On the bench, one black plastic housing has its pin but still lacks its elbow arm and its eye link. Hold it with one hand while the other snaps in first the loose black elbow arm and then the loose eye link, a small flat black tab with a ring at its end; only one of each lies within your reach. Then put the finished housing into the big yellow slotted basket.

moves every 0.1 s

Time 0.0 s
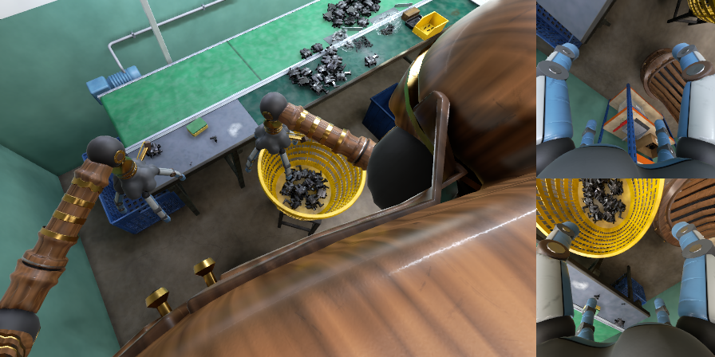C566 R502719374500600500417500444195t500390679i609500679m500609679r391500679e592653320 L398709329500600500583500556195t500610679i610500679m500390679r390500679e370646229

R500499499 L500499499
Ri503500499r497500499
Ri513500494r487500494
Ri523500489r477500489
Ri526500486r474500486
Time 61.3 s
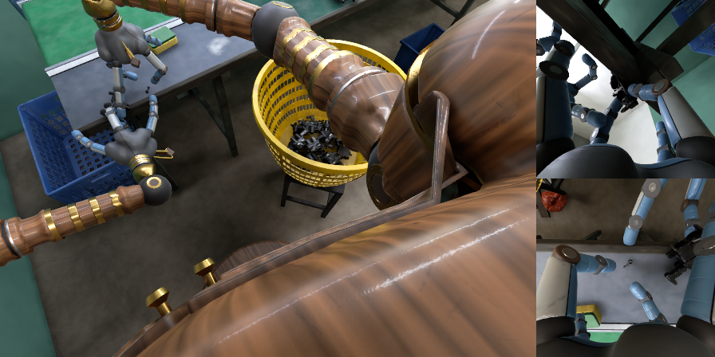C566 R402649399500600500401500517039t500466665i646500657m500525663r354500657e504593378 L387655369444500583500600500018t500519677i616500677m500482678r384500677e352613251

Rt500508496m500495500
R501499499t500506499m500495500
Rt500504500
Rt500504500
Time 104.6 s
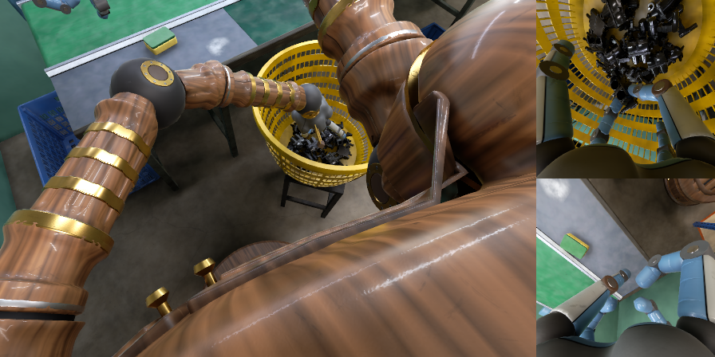C567 R403594395500600500422500438015t500500679i534500632m500534632r466500632e504546381 L542699397525588540454547424018t500519677i616500677m500482678r385500677e452580320

hold
hold
hold
hold
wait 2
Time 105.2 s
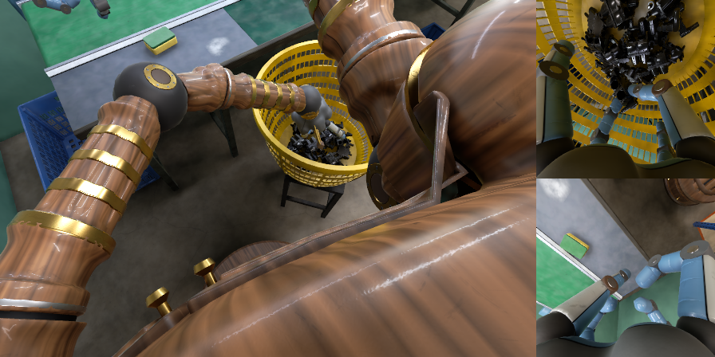C567 R403594395500600500422500438015t500500679i534500632m500534632r466500632e504546381 L542700398525588540454547425018t500519677i616500677m500482678r385500677e452581320

L498499498
hold
hold
L500498499
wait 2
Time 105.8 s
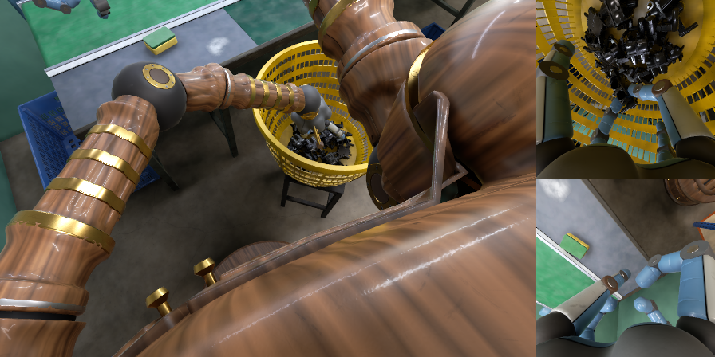C567 R403594395500600500422500438015t500500679i534500632m500534632r466500632e504546381 L541700397525588540454547425018t500519677i616500677m500482678r385500677e452581320

L499501499
L499503499
L499505499
L500505499
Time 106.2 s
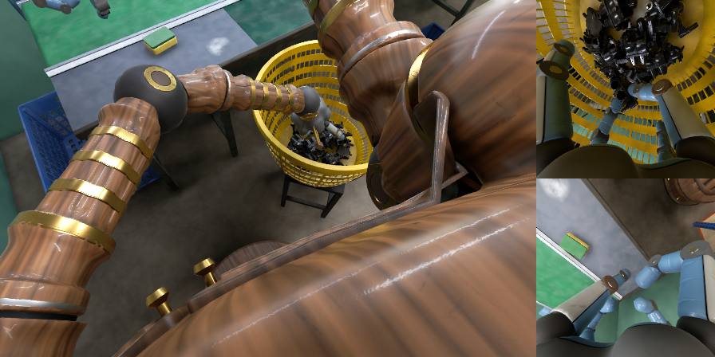C567 R403594395500600500422500438015t500500679i534500632m500534632r466500632e504546381 L541701398525588540454547425018t500519677i616500677m500482678r385500677e452582319

L500504499
L499503500
L499504500
L499505499
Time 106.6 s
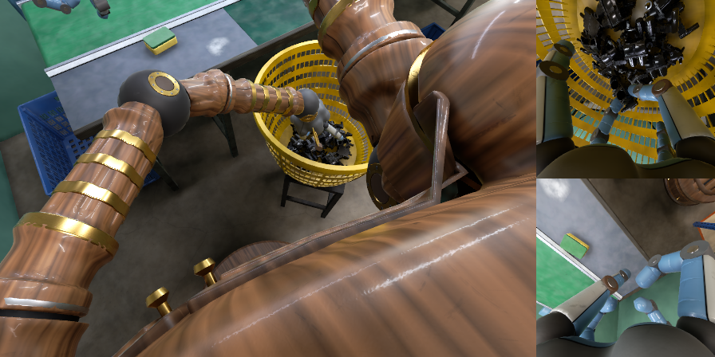C567 R403594395500600500422500438015t500500679i534500632m500534632r466500632e504546381 L541704398525588540454547425018t500519677i616500677m500482678r385500677e453584319

L499505498
L499504499
L500504499e506503499
L500504499e506503499
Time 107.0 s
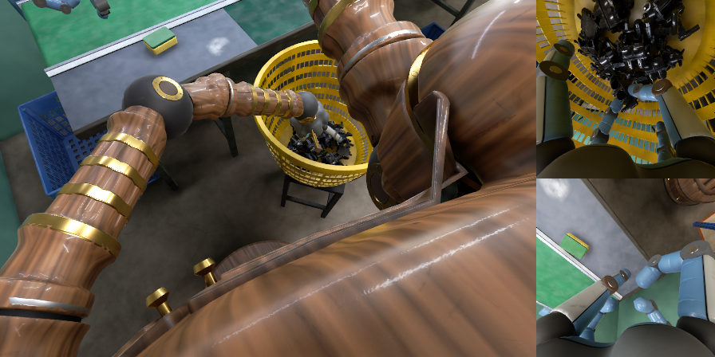C567 R403594395500600500422500438015t500500679i534500632m500534632r466500632e504546381 L541706398525588540454547425018t500519677i616500677m500482678r385500677e454586318

L500504499e504508499
L499505499
L499504499
L500504500
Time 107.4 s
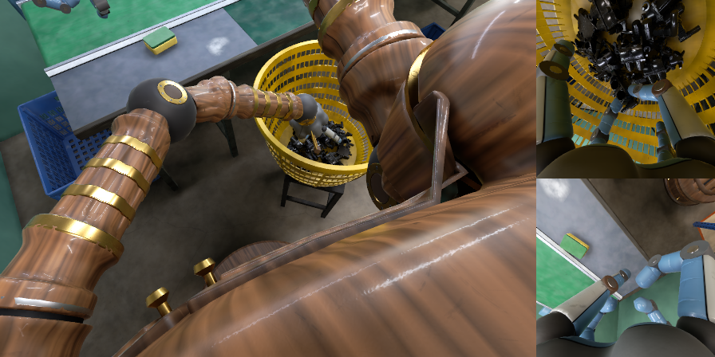C567 R403594395500600500422500438015t500500679i534500632m500534632r466500632e504545381 L541709398525588540454547425018t500519677i616500677m500482678r385500677e454588318

L500503499
hold
hold
hold
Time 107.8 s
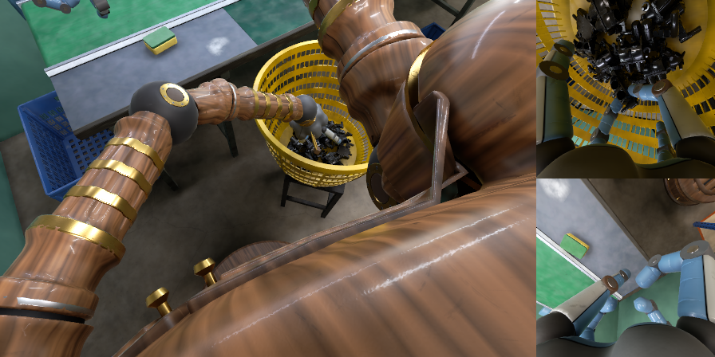C567 R403594395500600500422500438015t500500679i534500632m500534632r466500632e504545381 L541710398525588540454547425018t500519677i616500677m500482678r385500677e455589318

L500501499
L500503499t500484490m500527483
L500503498t500494497m500510495
Lt500501500m501500500
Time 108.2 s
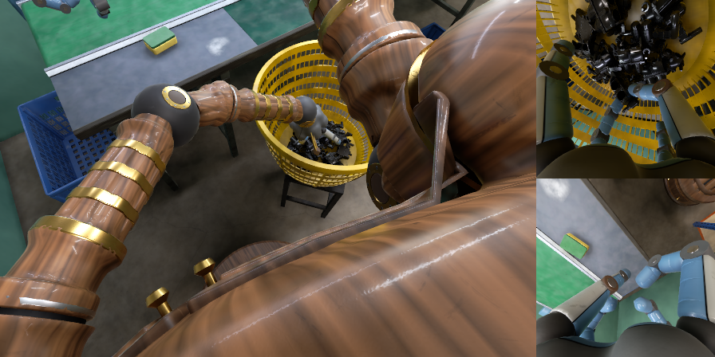C567 R403594395500600500422500438015t500500679i534500632m500534632r466500632e504545381 L541711398525588540454547425020t500521678i616500677m498482678r385500677e455590317

Lt500501500m502499500
Lt500501499m502498500
Lt500501499m501498499
Lt500505500i506500497m501493500r494500497
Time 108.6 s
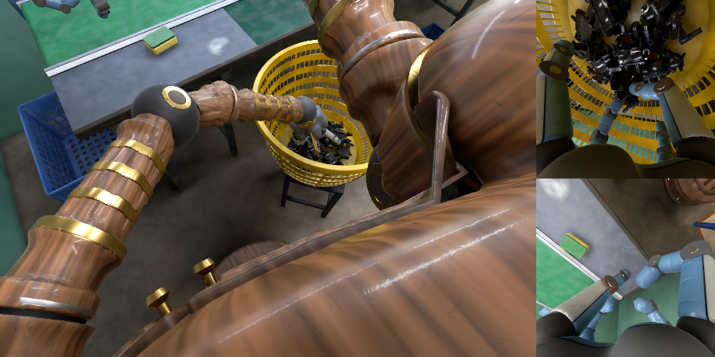C567 R403594395500600500422500438015t500500679i534500632m500534632r466500632e504545381 L541711398525588540454547425025t500523678i616500677m500479678r384500677e455590317

Lt500513501i517500491m500486500r484500491
Lt500515501i519500489m500484501r483500491
Lt500510500i516500490r483500490
Lt500504500i513500490r486500491
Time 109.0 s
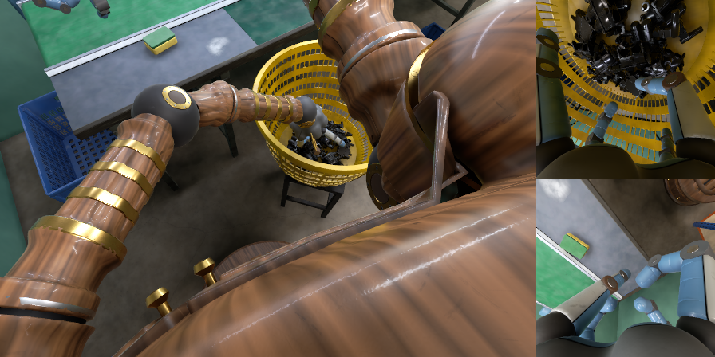C567 R403594395500600500422500438015t500500679i534500632m500534632r466500632e504545381 L541711398525588540454547425054t500537678i635500666m500464679r365500667e455590317

Li511500491r488500490
L499498499i509500493r492500493
L498493496r495500495e494501501
L496486493e484498502
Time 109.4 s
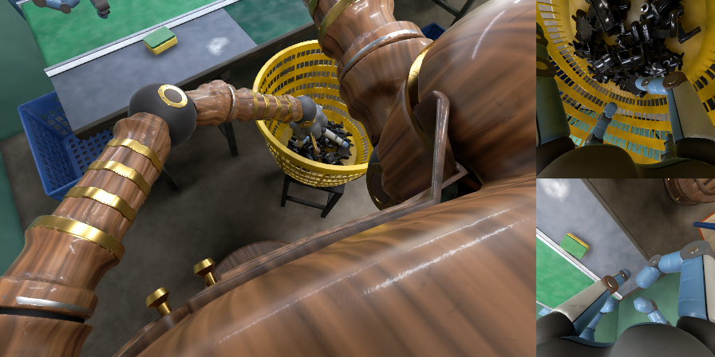C567 R403594395500600500422500438015t500500679i534500632m500534632r466500632e504546381 L540709397525588540454547425056t500538679i646500658m500462679r355500658e454590318

L493473489
L492461486
L494454488e478467507
L496452491e484466506
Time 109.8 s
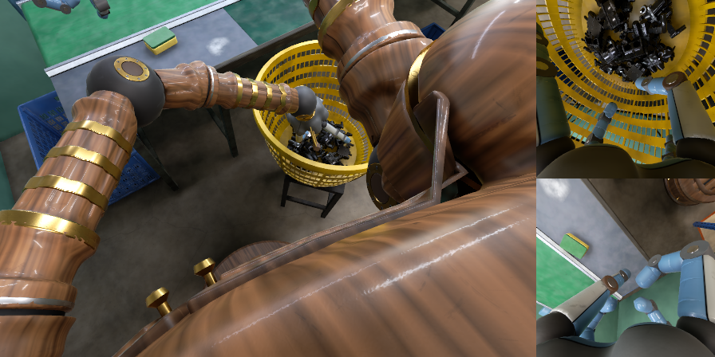C567 R403594395500600500422500438015t500500679i534500632m500534632r466500632e504546381 L538693393525588541455548425056t500538679i646500658m500462679r355500657e443579320

L498451494e486467504
L498452495e489469503
L498451496e490470502
L498451496e489471500
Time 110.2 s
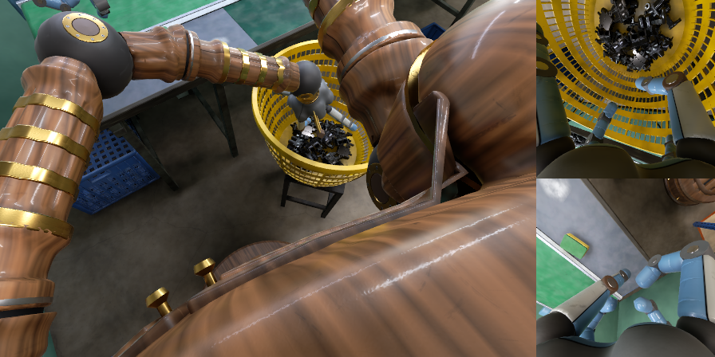C567 R403593395500600500422500438015t500500679i534500632m500534632r466500632e504545381 L536672392525588541455548425056t500538679i646500658m500462679r354500657e437563322

L499451495e490470499
L498452496e490471498
L498458496e492477498
L499464497e496479498
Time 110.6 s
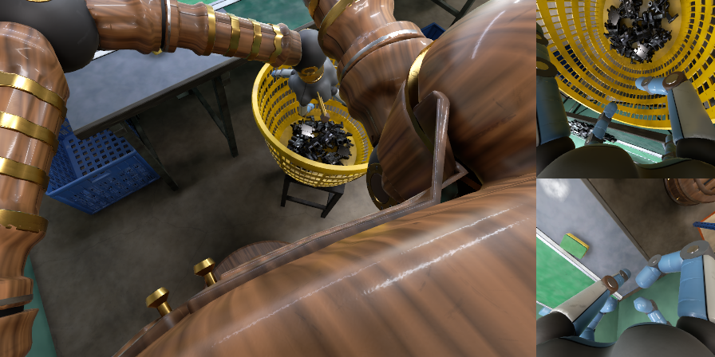C567 R403594395500600500422500438015t500500679i534500632m500534632r466500632e504546381 L536653390525588541454548425056t500538679i646500658m500462679r354500657e432551321

L500473497e497485498
L499480498
L499489498
hold
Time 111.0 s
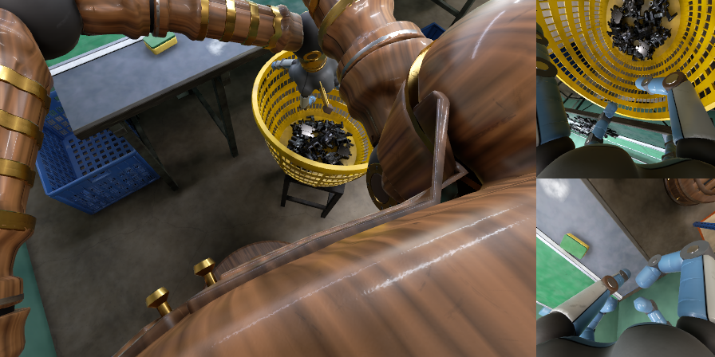C567 R403594395500600500422500438015t500500679i534500632m500534632r466500632e504545381 L536646390525588540454547425056t500538679i646500658m500462679r354500657e431545320

hold
hold
hold
hold
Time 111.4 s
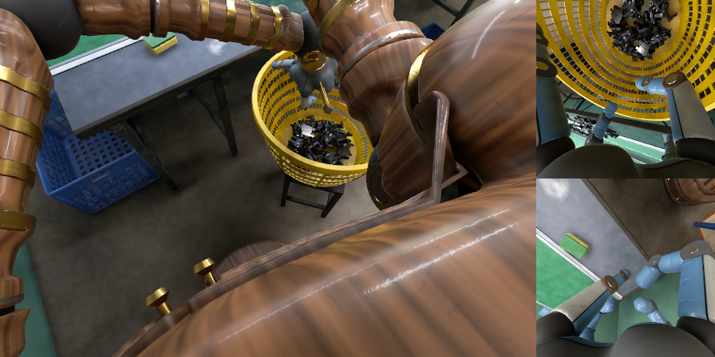C567 R403594395500600500422500438015t500500679i534500632m500534632r466500632e504545381 L536646390525588540454547425056t500538679i646500658m500462679r354500657e431545320

hold
hold
hold
hold
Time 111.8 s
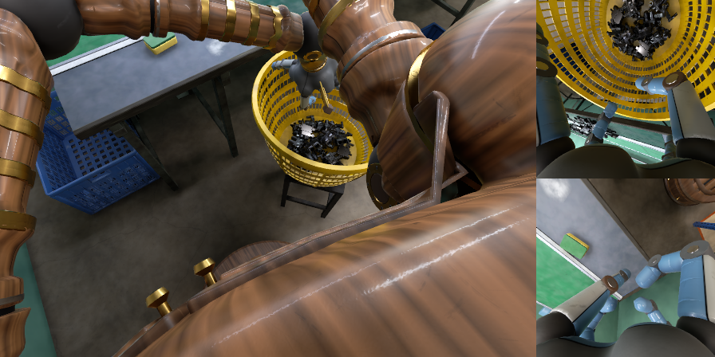C567 R403594395500600500422500438015t500500679i534500632m500534632r466500632e504545381 L536646390525588540454547425056t500538679i646500658m500462679r354500657e431545320

done
